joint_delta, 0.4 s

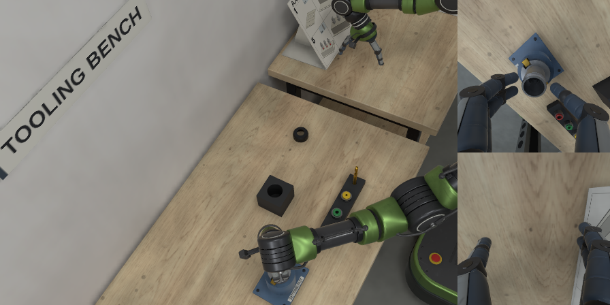R joints -3 54 21 2 -115 4, 660 -181 66, 0 0 -100, 100 0 0, 126, tips 0 -75 146, 12 74 147, -12 74 147. L joints 50 42 60 38 -103 93, 521 663 155, -4 5 -100, 70 -71 -6, 48, tips 0 34 145, 12 -31 147, -12 -31 147. Torso joints 679. Base. Camera 232 1002 1373, 40 -39 -83, -83 -53 -15

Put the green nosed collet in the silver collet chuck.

R500499502500499500500 L471403690516457601489t500490499i500506499m500508499 B500500500
